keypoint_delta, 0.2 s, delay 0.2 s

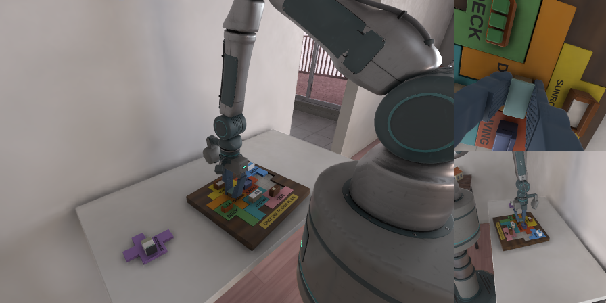R 8 509 644, 0 100 0, -72 0 69, 22. Base. Camera 1331, 0 48 88, 100 0 0

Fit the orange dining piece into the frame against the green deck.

R500501501513500486487501511 B500500500
